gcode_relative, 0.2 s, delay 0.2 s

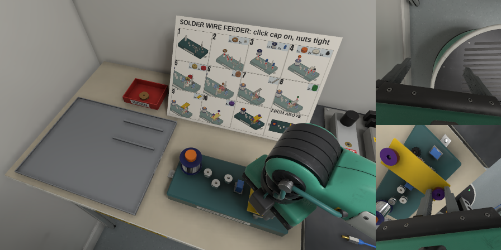R 423 -290 968, 0 0 -100, -70 -72 0, 25. L 185 246 433, 16 -1 -99, -20 -98 -2, 110. Camera 262 -185 1434, 58 16 -80, 22 -97 -3

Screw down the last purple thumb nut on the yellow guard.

T1 G91 G1 X0.1 Y-0.1 Z0.0 A0.3 B0.3 C-23.9 S0.1
